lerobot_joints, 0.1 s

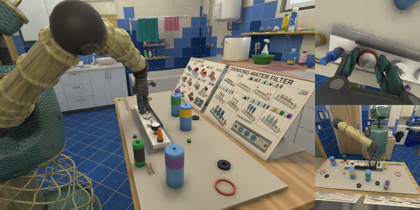R joints 129 32 56 116 -63 -68 67, 633 -63 63, 0 0 -100, 2 -100 0, 55. Torso joints 474. Base. Camera 495 -935 431, 22 90 -37, 96 -26 -5
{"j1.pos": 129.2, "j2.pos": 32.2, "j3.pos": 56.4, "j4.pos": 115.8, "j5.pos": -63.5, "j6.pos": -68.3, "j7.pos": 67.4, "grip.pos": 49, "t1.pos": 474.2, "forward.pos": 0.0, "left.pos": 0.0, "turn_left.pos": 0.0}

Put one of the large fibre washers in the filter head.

{"j1.pos": 129.0, "j2.pos": 32.3, "j3.pos": 56.3, "j4.pos": 115.8, "j5.pos": -63.7, "j6.pos": -68.1, "j7.pos": 67.5, "grip.pos": 46, "t1.pos": 474.2, "forward.pos": 0.0, "left.pos": 0.0, "turn_left.pos": 0.0}
